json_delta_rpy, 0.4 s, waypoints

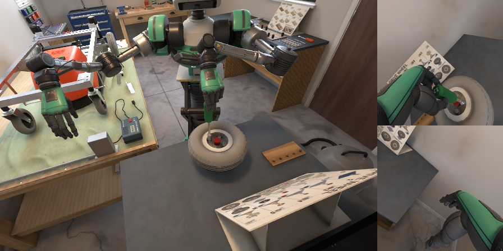R 584 -436 281, 0 0 -100, 89 46 0, 95, tips 15 -8 124, 21 102 126, 4 102 125, -12 103 122, -27 100 104. L 484 49 279, 8 3 -100, -98 -17 -8, 14, tips 14 -26 124, 15 -65 125, 7 -45 62, -10 -43 56, -22 -42 51. Base. Camera 1016 50 690, -72 -11 -69, -8 99 -7

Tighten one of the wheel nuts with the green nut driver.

{"right": {"position": {"x": -0.1, "y": 0.1, "z": 0.1}, "thumb": {"thumb_x": -0.3, "thumb_y": -1.0, "thumb_z": 0.3}, "index": {"index_x": 0.1, "index_y": 0.6, "index_z": -0.6}, "middle": {"middle_x": 0.0, "middle_y": -0.1, "middle_z": 0.0}, "little": {"little_x": -0.3, "little_y": 1.4, "little_z": -0.8}}, "left": {"position": {"x": 2.5, "y": 1.4, "z": -5.6}, "rotation": {"roll": 0.4, "pitch": -0.1, "yaw": 8.0}, "grip": 0.00, "thumb": {"thumb_x": 1.0, "thumb_y": -13.8, "thumb_z": -3.6}, "index": {"index_x": 2.5, "index_y": 13.8, "index_z": -3.8}, "middle": {"middle_x": 0.0, "middle_y": 0.0, "middle_z": -0.1}, "ring": {"ring_x": -0.1, "ring_y": -0.3, "ring_z": -0.4}, "little": {"little_x": 0.8, "little_y": 0.8, "little_z": 0.7}}}
